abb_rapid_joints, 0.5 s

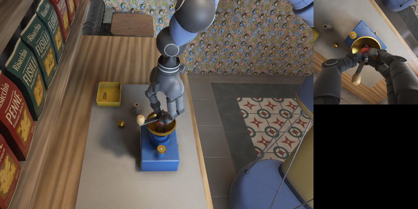R joints 125 28 -122 99 -71 28 44, 793 -157 222, 1 0 -100, -39 92 0, 14, tips 0 -21 176, 15 16 177, -15 16 177. Torso joints 591. Camera 1049 344 843, -29 -63 -72, -93 36 7
MoveAbsJ [125.3,27.9,-122.2,99.2,-71.0,27.5,44.2], vmax, fine, tool0;
g_MoveTo 14.3;
Set_thumb [0.0,-20.7,175.7];
Set_index [15.2,16.2,177.3];
Set_middle [-15.2,15.9,176.8];
Set_torso [591.4];

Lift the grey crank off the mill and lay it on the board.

MoveAbsJ [128.2,27.4,-122.0,98.2,-72.7,30.6,43.0], vmax, fine, tool0;
g_MoveTo 0.0;
Set_thumb [0.0,0.6,166.4];
Set_index [15.2,0.6,171.0];
Set_middle [-15.2,0.8,170.6];
